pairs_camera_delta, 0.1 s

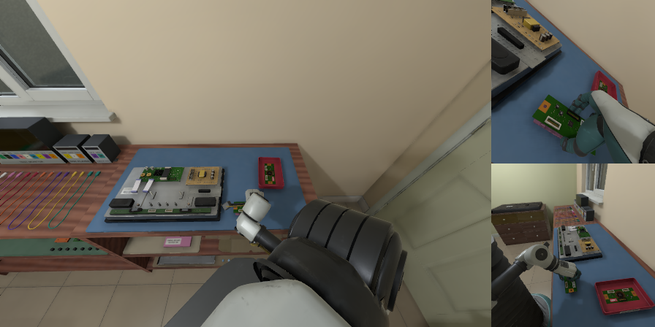R 20 196 744, 0 68 73, -2 -73 68, 53, tips 15 14 124, 24 81 126, 7 81 126, -10 41 59, -22 41 53. Base. Head -46 46. Camera 713, 0 -69 -72

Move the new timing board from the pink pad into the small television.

position x=+0 y=-1 z=-3 grip=-15 thumb thumb_x=+0 thumb_y=+5 thumb_z=+0 index index_x=+0 index_y=-3 index_z=+0 middle middle_x=+0 middle_y=-3 middle_z=+0 ring ring_x=+0 ring_y=+0 ring_z=+0 little little_x=+1 little_y=+0 little_z=+0 | base forward=+0 left=+0 turn_left=+0.0
